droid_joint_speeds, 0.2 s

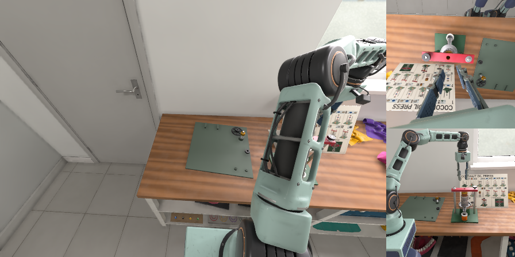R joints 11 47 -53 65 36 83 105, 500 -370 310, 0 0 -100, -29 96 0, 38. Torso joints 400. Base. Camera 1 140 738, 70 4 -71, 6 -100 0

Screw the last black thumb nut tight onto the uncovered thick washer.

[-0.52, -0.30, 0.21, 0.63, -0.29, -0.44, -0.98, 0.70, 0.000, 0.000, 0.000, 0.00]
